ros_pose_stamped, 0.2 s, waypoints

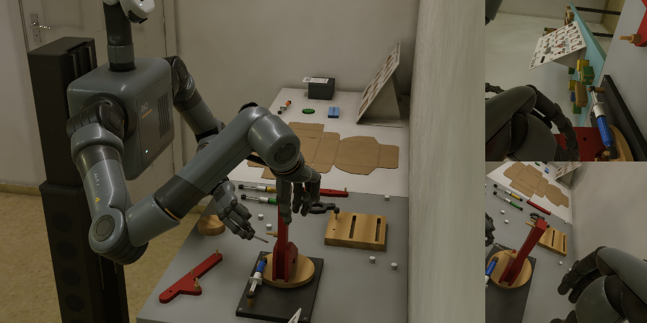R 533 -272 302, 0 0 -100, 33 94 0, 30, tips 17 23 123, 26 70 125, 6 70 124, -13 40 67. L 386 -69 120, 76 -5 -65, -14 96 -24, 2, tips 17 -33 123, 25 -59 124, 6 -45 63, -14 -43 56. Base. Camera 721 -1365 907, -24 88 -41, 97 25 -1
right_pose: {position: {x: 0.5330, y: -0.2724, z: 0.3019}, orientation: {x: -0.168, y: -0.986, z: 0.000, w: 0.001}}
right_gripper: {position: 0.0303}
right_thumb: {thumb_x: 0.0170, thumb_y: 0.0230, thumb_z: 0.1233}
right_index: {index_x: 0.0256, index_y: 0.0701, index_z: 0.1247}
right_middle: {middle_x: 0.0056, middle_y: 0.0696, middle_z: 0.1241}
right_ring: {ring_x: -0.0131, ring_y: 0.0402, ring_z: 0.0667}
left_pose: {position: {x: 0.3861, y: -0.0690, z: 0.1201}, orientation: {x: -0.114, y: 0.901, z: -0.082, w: 0.411}}
left_gripper: {position: 0.0020}
left_thumb: {thumb_x: 0.0168, thumb_y: -0.0334, thumb_z: 0.1229}
left_index: {index_x: 0.0246, index_y: -0.0585, index_z: 0.1238}
left_middle: {middle_x: 0.0056, middle_y: -0.0452, middle_z: 0.0630}
left_ring: {ring_x: -0.0136, ring_y: -0.0431, ring_z: 0.0565}
base: {forward: 0.0000, left: 0.0000, turn_left: 0.000}

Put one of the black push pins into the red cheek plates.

right_pose: {position: {x: 0.5333, y: -0.2724, z: 0.3016}, orientation: {x: -0.168, y: -0.986, z: -0.001, w: 0.001}}
right_thumb: {thumb_x: 0.0167, thumb_y: 0.0226, thumb_z: 0.1231}
right_index: {index_x: 0.0257, index_y: 0.0701, index_z: 0.1247}
right_ring: {ring_x: -0.0133, ring_y: 0.0407, ring_z: 0.0665}
left_pose: {position: {x: 0.3672, y: -0.1037, z: 0.0903}, orientation: {x: -0.046, y: 0.863, z: -0.037, w: 0.501}}
left_gripper: {position: 0.0000}
left_thumb: {thumb_x: 0.0205, thumb_y: -0.0466, thumb_z: 0.1187}
left_index: {index_x: 0.0237, index_y: -0.0466, index_z: 0.1199}
left_ring: {ring_x: -0.0135, ring_y: -0.0432, ring_z: 0.0565}
